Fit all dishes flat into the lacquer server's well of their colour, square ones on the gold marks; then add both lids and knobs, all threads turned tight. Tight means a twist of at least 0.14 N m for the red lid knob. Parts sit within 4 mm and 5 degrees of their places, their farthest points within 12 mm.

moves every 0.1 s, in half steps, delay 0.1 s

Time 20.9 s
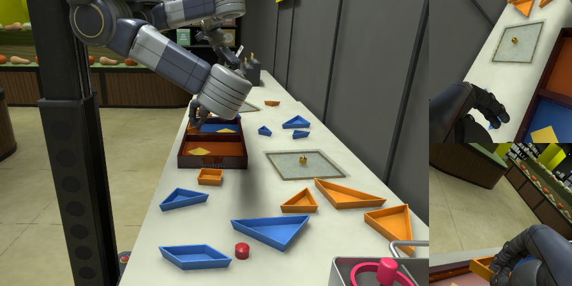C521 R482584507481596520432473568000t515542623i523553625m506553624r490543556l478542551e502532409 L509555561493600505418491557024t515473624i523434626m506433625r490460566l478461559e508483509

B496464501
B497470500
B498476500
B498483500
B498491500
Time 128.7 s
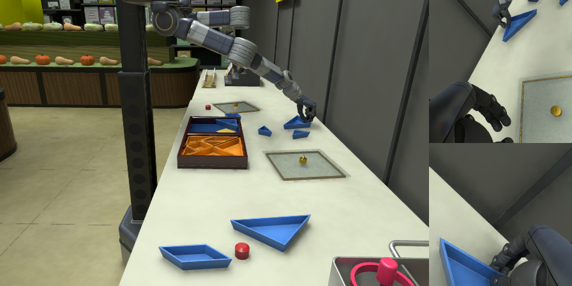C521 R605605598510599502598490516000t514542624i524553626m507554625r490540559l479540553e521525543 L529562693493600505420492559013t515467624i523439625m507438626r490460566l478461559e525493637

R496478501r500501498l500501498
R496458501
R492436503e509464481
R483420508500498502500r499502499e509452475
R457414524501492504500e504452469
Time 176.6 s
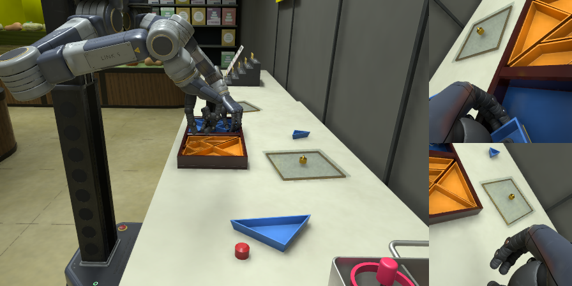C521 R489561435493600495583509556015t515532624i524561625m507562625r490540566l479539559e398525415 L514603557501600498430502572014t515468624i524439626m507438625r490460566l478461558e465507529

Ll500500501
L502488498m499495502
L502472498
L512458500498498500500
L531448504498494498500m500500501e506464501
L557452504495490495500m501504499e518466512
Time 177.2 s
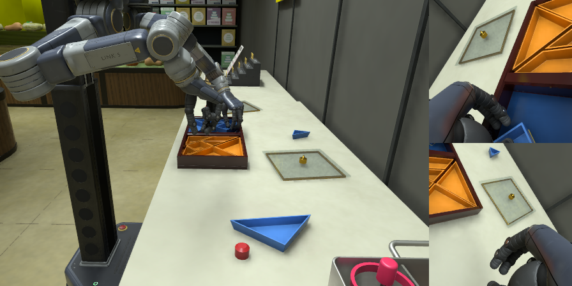C521 R489562435493600495583509556015t515532624i524561625m507562625r490540566l479539559e398525415 L515598557501600498430503571017t515468624i524439626m506433627r490460566l478461559e464504529

L585468504493484493500m501505499e530480524
Re502500500 L604484506493478493500e532494530
L610492505495476491500m500502499e533506532
L611496503494478489500e531512532
L611500503494478489500e534518538
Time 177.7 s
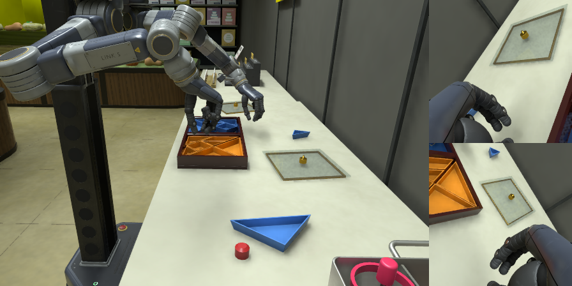C521 R489561435493600495583509556015t515532624i524561625m507562625r490540566l479539559e398525415 L540590557508599493420511559014t515468624i524439626m507438626r490460566l478461559e472500535

L609500503494476487500e532522538
L607500503494476487500e530526540
L600502504494478489500e531526546
L587506502497482490500e527526547
L565516501497486492500
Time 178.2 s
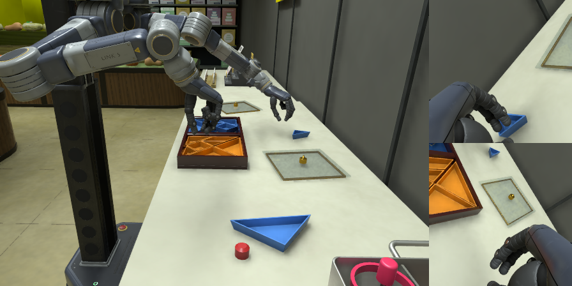C521 R489561435493600495583509556015t515532624i524561625m507562625r490540566l479539559e398525415 L571590557520598491411522540014t515468624i524439626m507439625r490460566l478461559e481505546

L536524501499492494500
L514522502499496496500
hold
hold
hold
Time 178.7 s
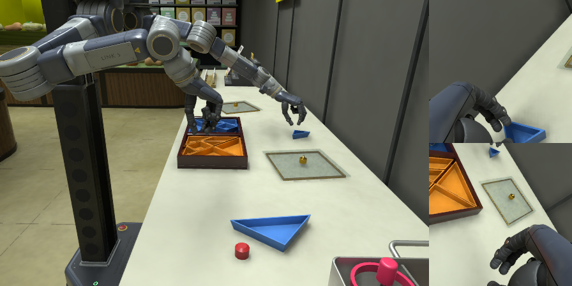C521 R489561435493600495583509556015t515532624i524561625m507562625r490540566l479539559e397525416 L581595557524597491409526533014t515468624i524439626m507439625r490460566l478461559e484512553

hold
L496516501
L496530501
L496534503
L496532501
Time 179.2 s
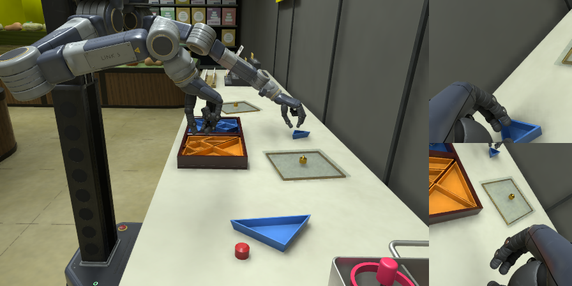C521 R489561435493600495583509556015t515532624i524561625m507562625r490540566l479539559e398525416 L581598557524597491409526533014t515468624i524439626m507439625r490460566l478461559e484514554

L498526500
L498520502
L498512502
L496506503
L498502500
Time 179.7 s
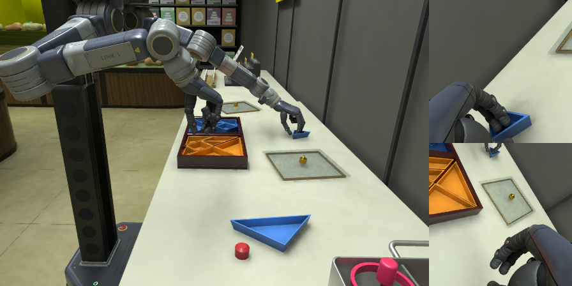C521 R489561435493600495583509556015t515532624i524561625m507562625r490540566l479539559e398525416 L581605557524597491409526533014t515468624i524439626m507439625r490460566l478461559e484520557

hold
L496498503
hold
hold
hold
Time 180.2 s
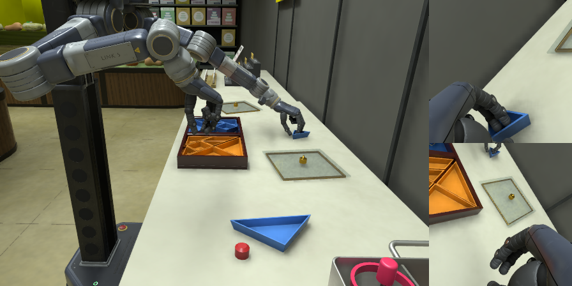C521 R489561435493600495583509556015t515532624i524561625m507562625r490540566l479539559e398525416 L581606557524597491409526533014t515468624i524439626m507439625r490460566l478461559e484520558

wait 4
Lt500496500i500506500m500505500
hold
Lt500496500i500506499m500505500
Lt500496500i500507499m500505500
Lt500496500i500505500m500505500
Lt500496500m500505500
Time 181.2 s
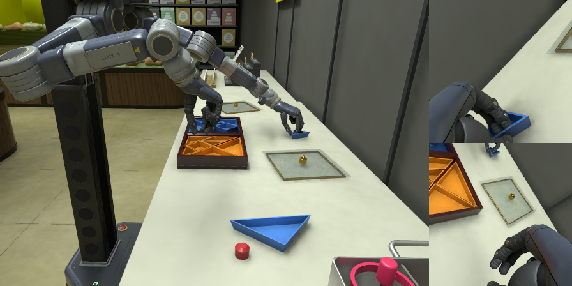C521 R489561435493600495583509556015t515532624i524561625m507562625r490540566l479539559e398525416 L581606557524597491409526533002t515463624i524447625m507445625r490460566l478461559e484520557

Lt501493498i499503499m499503499
Lt503478490i497511494m499509494r500500497l501500498
Lt505464480i495517490m498516489
Lt506462477i495519489m498518488r500500497l501500497
Li494520490m498519489r500500497
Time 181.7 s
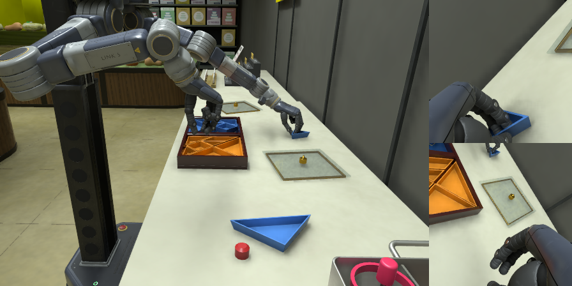C521 R489561435493600495583509556015t515532624i524561625m507562625r490540566l479539559e398525416 L581606557524597491409526533000t515460623i524448625m507447625r490460564l479461557e484520557

Lr500500497l501500498
Lt505464479r500500497l500500498
Li494521489m498519488r500500497l500500498
hold
Lr500499497l500499498
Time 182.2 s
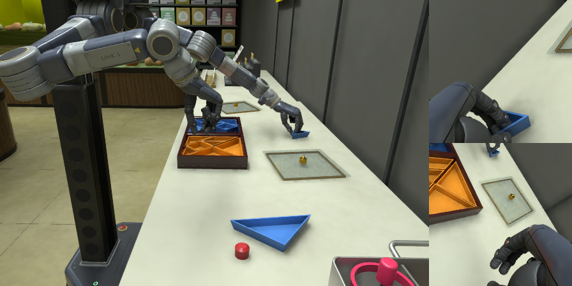C521 R489561435493600495583509556015t515532624i524561625m507562625r490540566l479539559e398525416 L581605557524597491409526533000t515459623i524448625m506448625r490460560l479460554e484520557

hold
hold
L496486501r499499498l500499498e504486497
L496466501e504470487
L504444497500498500500
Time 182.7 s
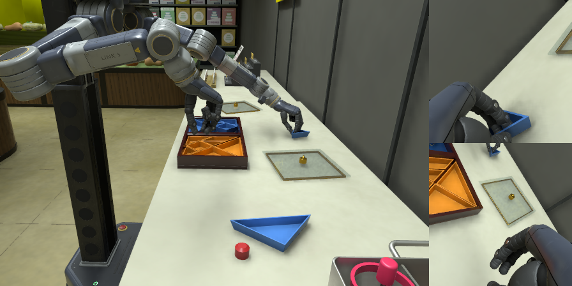C521 R489561435493600495583509556015t515532624i524561625m507562625r490540566l479539559e398525416 L581603557524597491409526533000t515459623i525449625m507448625r490459557l478459552e484519557

L515430494500492500500t506464479r500498499
L525432488500486500500
L534452483500480500500
L536470481500476500500e500504500
L526484482500476500500
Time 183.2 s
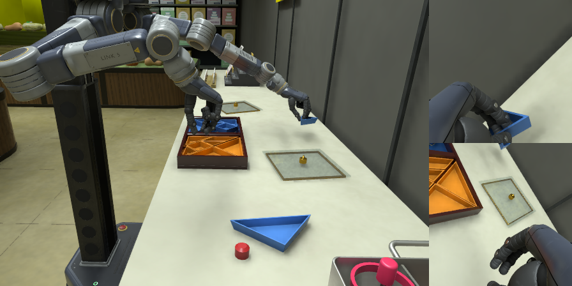C521 R489561435493600495583509556015t515532624i524561625m507562625r490540566l479539559e398525415 L588588554525597494406525522000t515459623i525449625m507448625r490457556l478459551e484509552

L516492484500478498500
L510494484500480498500
L500498484498476498500
L490500485498472498500
L478498485500470500500
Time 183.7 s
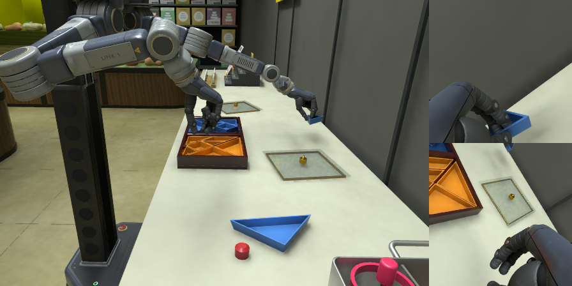C521 R489561435493600495583509556015t515532624i524561625m507562625r490540566l479539559e398525416 L592587549526597500403526501000t515459623i525449625m507448625r490457556l478459551e481516550

L464498487500468500500
L448498489498468498500
L434496491498468498500e438522444
L418496493500468498500e427520442
L404498495500468500500e416522445
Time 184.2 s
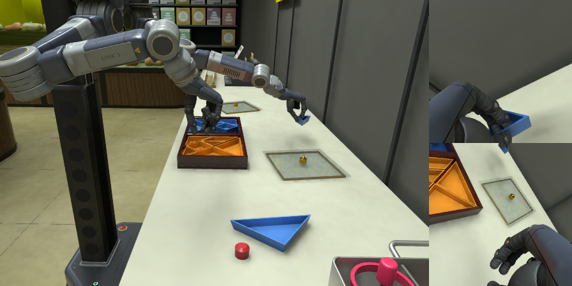C521 R489561435493600495583509556015t515532624i524561625m507562625r490540566l479539559e398525415 L579587545526596508408527473000t515459623i525449625m507448625r490457556l478459551e467525537

L387500500500468500500e402524449
L373500502500468500500e391524455
L355502504498468502500e378524463
L341504506498468502500e367522474
L344506508500470502500e369518490
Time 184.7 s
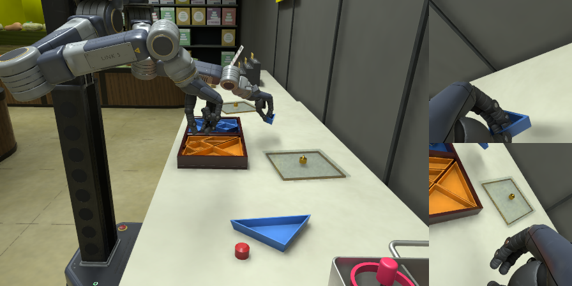C521 R489562435493600495583509556015t515532624i524561625m507562625r490540566l479539559e398525415 L544586545524596515420528447000t515459623i525449625m507448625r490457556l478459551e437531523

L352508511500474502500e381512502
L389516512501480504500e414502504
L431524510501488504500e452500505
L464520505i493521488
hold
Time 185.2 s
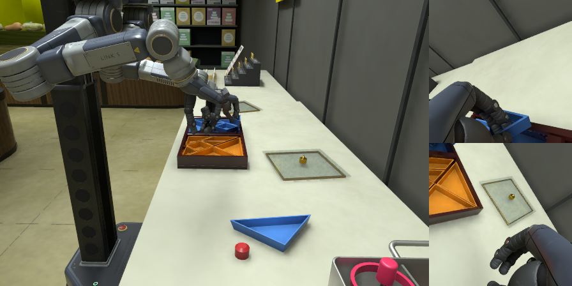C521 R489561435493600495583509556015t515532624i524561625m507562625r490540566l479539559e398525415 L515589547521596519431528434000t515459623i525449625m507448625r490457556l478459551e408534523

L496502503500498502500
hold
hold
L498510502500496500500
L498526502502492500500
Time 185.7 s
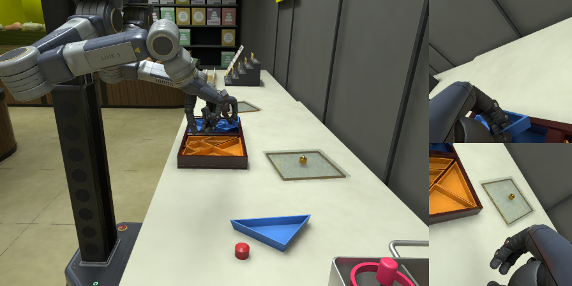C521 R489561435493600495583509556015t515532624i524561625m507562625r490540566l479539559e398525415 L514590547520596519431528433000t515460623i524449625m507448625r490457556l478459551e408535523

L498534502502492500500
L498534500500494500500
L498530502
L498526502
L498520502500500500500e505506503
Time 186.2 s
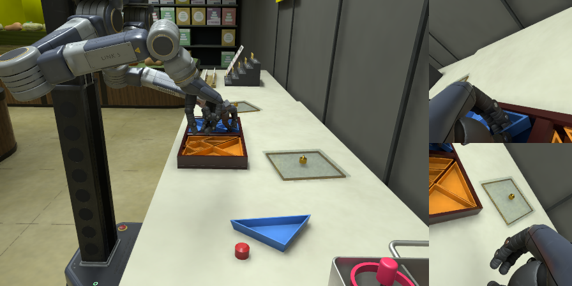C521 R489561435493600495583509556015t515532624i524561625m507562625r490540566l479539559e398525415 L514599547519596522435529430000t515460623i524449625m507448625r490457556l478459551e410540526

L498514500e504502501
L498510500e502502502
L498506502
hold
hold
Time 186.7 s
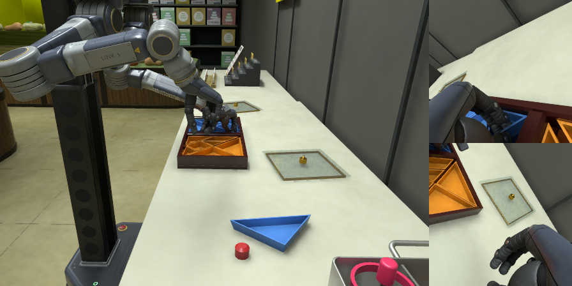C521 R489561435493600495583509556015t515532624i524561625m507562625r490540566l479539559e398525415 L514603547519596522435529430000t515460623i524449625m507448625r490457556l478459551e411541527

R511506490500508498500t500499500i500501500m500501500 Lt505469483i495518490m498516490
R525514478502518498500 Lt502486495i498508497m499507497
R538522466501528496500 Lt500501500i501500500m501500500
R548526455501536494500i500501500 Lt500502500i501498500m501498500
R561534445501544494500e528514500 Lt500502500i500497500m500497500
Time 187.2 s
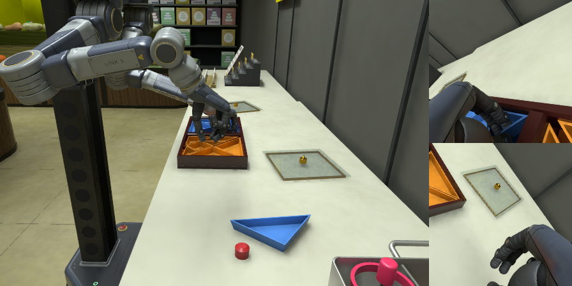C521 R496565429494600498591506541016t515531624i524562625m507563625r490540566l479539559e400527416 L514603547519596522435529430000t515462624i525447625m507447625r490457556l478459551e411541527

R572540437501550492500e536514499 Lt500503500i500496500m500496500
R575542433501554490500 Lt500506500i500493500m500493500r500502504l500500502
R575542431501554490500 L498496502t500505500l500501503
R575542431499554490500 L498478502i499496500m499496500r500502507l501502506
R575542433497556490500 L497458506500502500500l500501503
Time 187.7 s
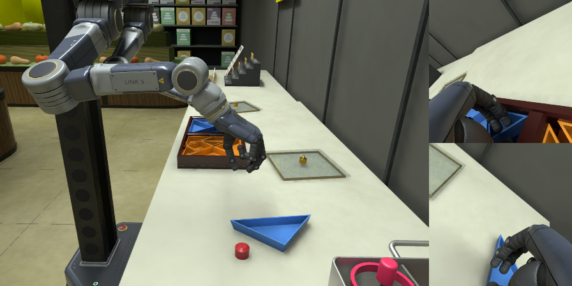C521 R516577410501600501600499494017t515531624i524563625m507563625r490540566l479539559e411532416 L514602547519596522435528430013t515468624i524440625m507439625r490459559l478459553e411541527

R577540433497556490500e572510508 L493440537496514503500r500500503e477464481
R572538437495550491500 L487432568495524505500t500500501r500500502l500500502e476444471
R547524461495534495500 L487452562496522503500r500500502e490444473
R520510483497518496500 L492478542498514502500r500500502e505454477
R509504491497510496500 L494488531500510502500r500500502l500500502e515458480
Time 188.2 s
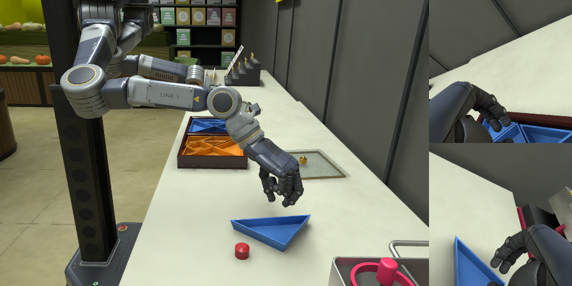C521 R534587395506600497588493454017t515531624i524563625m507563625r490540566l479539559e428534418 L513588558519597516425525439014t515468625i524439625m506439625r490459564l478460557e407530521

R509504493498506498500 L494490527498510502500e519450477
R509504493498506498500 L494490527498510502500l501500501e531442477
R509504493498508498500 L494492529498512502500e545428478
R509504495500508498500 L494490529498512502500e554418480
R507504495500506498500 L492490531500510502500l500501501e543444490
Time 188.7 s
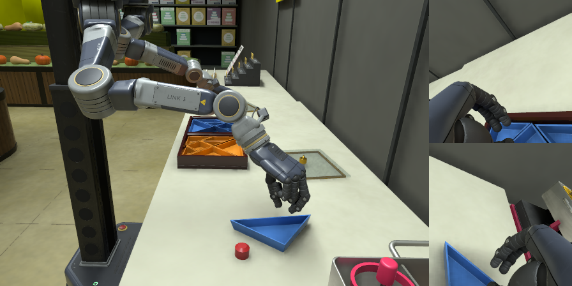C521 R537589392508600495585491447017t515531624i524563625m507563625r490540566l479539559e432535419 L511586565518598512418522447014t515468625i524439625m506439625r490459566l479460559e415514515

R507504493498506500500 L491490534500510502500e520490499
R507504493498508500500 L491490534500510502500e493536505
R507504493500508498500 L491488540498514502500e476582515
R509512493500508498500 L486482560495524507500e488616532
R509516493498506498500 L485476579495534509500e528614541
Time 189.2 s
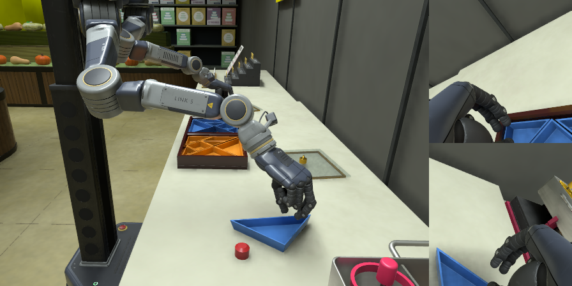C521 R539591390508600495581490442017t515531624i524563625m507563625r490540566l479539559e436535420 L509583575516598509412519457014t515468625i524439625m506439625r490459566l479461560e417516515

R508514497498506498500 L486474585495538509500e575586542
R504508499 L484472587495542509500e614564549
R500502500 L480468590497544508500e630566575
L478470588497544508500e629568599
L475472582497542510500e619554615
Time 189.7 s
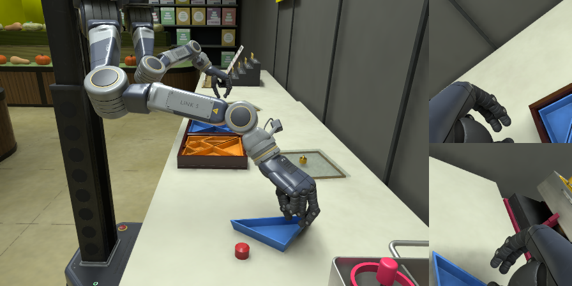C521 R541594388508599493579489439017t515531624i524563625m507563625r490540566l479539559e439536422 L505575599510600502401510492014t515468625i524439625m506439625r490459566l479461560e439541530

L474474576500542512500e605534619
L475478568500538512500e593508604
L478480560499532510500e586480583
L481480555501530508500e597434559
L479478555501530508500e614378547
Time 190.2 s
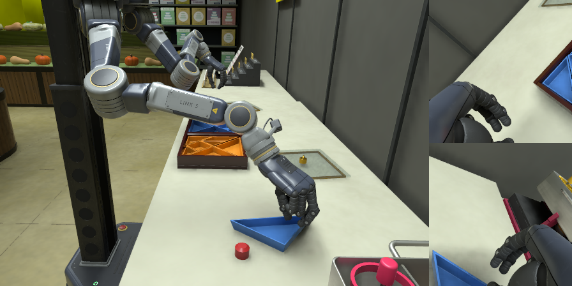C521 R541594388509599493579489439017t515531624i524563625m507563625r490540566l479539559e438536422 L499568618500600501404500528014t515468625i524439625m506439625r490459566l479461560e468547558

L478474558503536508500e607352558
L476472558505540509500e576370568
L478476547505532507500e542412555
L482484533503522506500e519450538
L490492516503512504500e506480517
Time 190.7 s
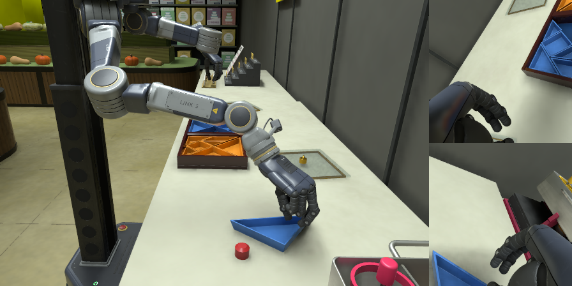C521 R541594389509599493579489439017t515531624i524563625m507563625r490540566l479539559e438536422 L494562632494600504418493556014t515468625i524439625m506439625r490459566l479461560e491515574

Le502492500
L498500500500500500500
L498500500
R498496502
hold
R498496502 L498502502
R498494502 L498504500
